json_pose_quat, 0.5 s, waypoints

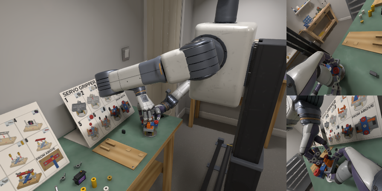R 367 -37 52, -36 90 -26, 93 37 -1, 47, tips 15 15 124, 24 78 125, 6 78 125, -10 43 56, -22 42 51. L 381 16 77, 0 0 -100, 87 -50 0, 31, tips 16 -24 124, 24 -69 126, 6 -70 125, -10 -40 63, -22 -40 58. Base. Camera -71 757 596, 48 -78 -39, -86 -52 -1
{"right": {"position": [0.367, -0.037, 0.052], "rotation": [0.506, -0.447, -0.656, -0.338], "gripper": 0.047, "thumb": [0.015, 0.015, 0.124], "index": [0.024, 0.078, 0.125], "middle": [0.006, 0.078, 0.125], "ring": [-0.010, 0.043, 0.056], "little": [-0.022, 0.042, 0.051]}, "left": {"position": [0.381, 0.016, 0.077], "rotation": [0.000, -0.866, -0.501, 0.001], "gripper": 0.031, "thumb": [0.016, -0.024, 0.124], "index": [0.024, -0.069, 0.126], "middle": [0.006, -0.070, 0.125], "ring": [-0.010, -0.040, 0.063], "little": [-0.022, -0.040, 0.058]}, "base": [0.000, 0.000, 0.000]}

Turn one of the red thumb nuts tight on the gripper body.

{"right": {"position": [0.367, -0.038, 0.052], "rotation": [0.506, -0.446, -0.656, -0.339], "gripper": 0.032, "thumb": [0.015, 0.028, 0.123], "index": [0.024, 0.071, 0.124], "middle": [0.006, 0.073, 0.124], "little": [-0.021, 0.042, 0.051]}, "left": {"position": [0.381, 0.017, 0.095], "gripper": 0.030, "index": [0.024, -0.070, 0.125], "ring": [-0.010, -0.040, 0.065], "little": [-0.021, -0.039, 0.059]}}
